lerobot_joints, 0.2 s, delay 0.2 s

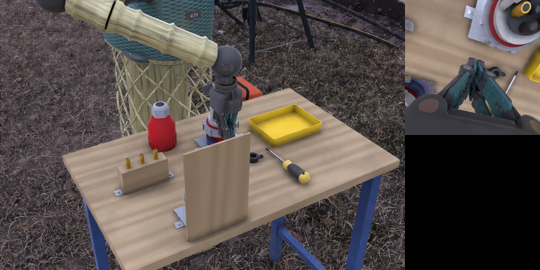R joints 114 44 52 108 -78 -66 -120, 715 -218 113, -1 1 -100, 7 100 1, 1. Torso joints 728. Base. Camera 1724 -943 913, -71 45 -54, 55 84 -2
{"j1.pos": 113.9, "j2.pos": 44.3, "j3.pos": 52.3, "j4.pos": 108.0, "j5.pos": -78.4, "j6.pos": -65.6, "j7.pos": -120.4, "grip.pos": 1, "t1.pos": 727.9, "forward.pos": 0.0, "left.pos": 0.0, "turn_left.pos": 0.0}

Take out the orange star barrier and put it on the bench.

{"j1.pos": 108.7, "j2.pos": 43.0, "j3.pos": 50.3, "j4.pos": 106.9, "j5.pos": -83.1, "j6.pos": -60.3, "j7.pos": -118.6, "grip.pos": 0, "t1.pos": 729.8, "forward.pos": 0.0, "left.pos": 0.0, "turn_left.pos": 0.0}
